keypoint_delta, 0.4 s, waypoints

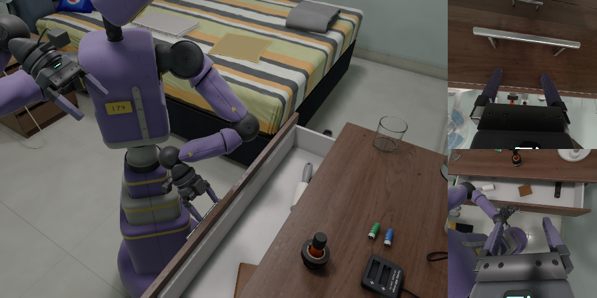R -258 371 538, 70 67 -25, -34 0 -94, 68. L -47 762 584, 54 77 -35, 54 0 84, 68. Camera 873, 0 68 74, 100 0 0

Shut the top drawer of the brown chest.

R500500500500500500500500500 L503500498
